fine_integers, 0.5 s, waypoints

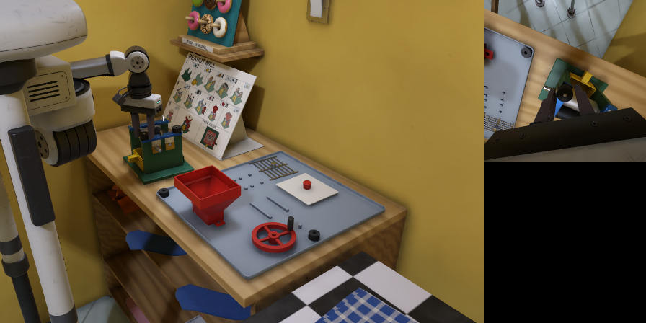R 555 223 149, 0 0 -100, -49 87 0, 35. Base. Camera -77 -887 693, 61 65 -46, 73 -68 1
55467,22340,14855,-7932,30384,18,3469,0,0,0

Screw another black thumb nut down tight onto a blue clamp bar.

55477,22332,14900,-22887,21510,56,3469,6,4,-1
